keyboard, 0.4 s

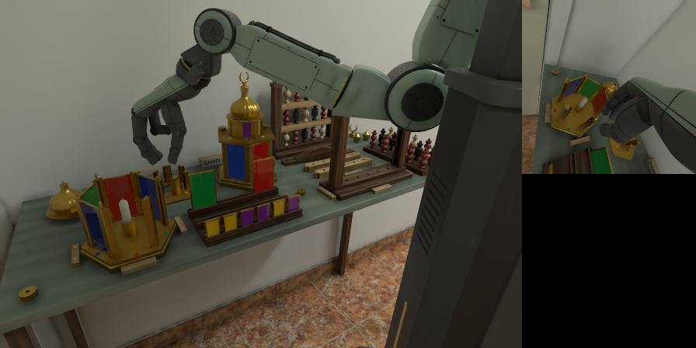R -200 242 596, -2 100 1, -98 -2 19, 18, tips 19 38 149, 30 74 150, 8 75 150, -13 48 80. Base. Camera 423, 0 43 90, 100 1 0

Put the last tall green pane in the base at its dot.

> d43 f6 w37 k1 e25
